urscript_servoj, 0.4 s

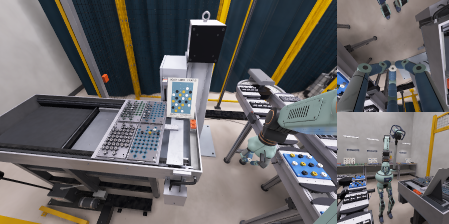R joints 24 7 124 2 43 -57, 333 -152 95, -1 -1 -100, 86 52 -1, 12, tips 0 -14 145, 12 7 145, -13 7 145. Torso joints 302. Base. Camera 54 211 626, 75 1 -66, 2 -100 0
servoj([0.4195, 0.1188, 2.1727, 0.0430, 0.7588, -0.9923])
rq_move(233)
set_thumb([0.000, -0.014, 0.145])
set_index([0.012, 0.007, 0.145])
set_middle([-0.013, 0.007, 0.145])
set_torso([0.302])
set_base([0.000, 0.000, 0.0000])

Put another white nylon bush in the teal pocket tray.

servoj([0.1610, 0.1821, 2.0875, 0.0195, 0.7713, -0.9025])
rq_move(255)
set_thumb([0.000, 0.003, 0.136])
set_index([-0.011, -0.007, 0.129])
set_middle([0.010, -0.005, 0.129])
